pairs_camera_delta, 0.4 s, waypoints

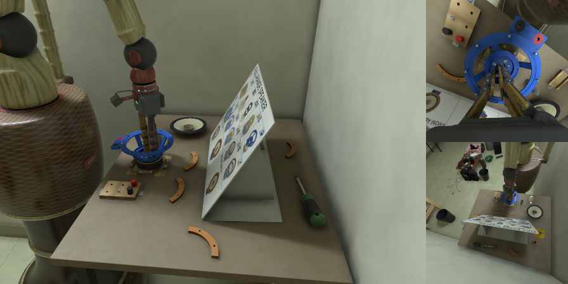R -180 18 937, 1 87 49, -46 -43 78, 7. Camera 539, -1 -87 -49

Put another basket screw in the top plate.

position x=+0 y=+0 z=+1 rotation rx=+0.0 ry=+0.2 rz=+0.2 grip=+15
